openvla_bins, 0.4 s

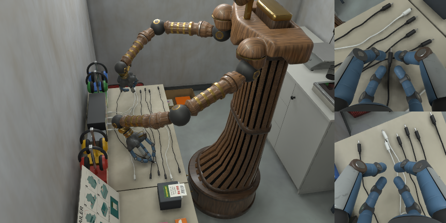R -271 -176 2212, 11 39 91, 54 75 -38, 30, tips 0 -25 179, 25 0 179, 0 25 179, -25 0 179. L -107 272 1791, 61 76 21, 14 16 -98, 34, tips 0 26 179, 26 0 179, 0 -27 179, -27 0 179. Base. Camera 1381, 1 -77 -63

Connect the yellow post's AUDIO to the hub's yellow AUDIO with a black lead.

91 114 121 127 85 94 39 128 128 128 128 128 128 128 128 128 128 128 128 128 128 128 128 128 127 44 128 128 128 128 128 128 128 128 128 128 128 128 128 128 128
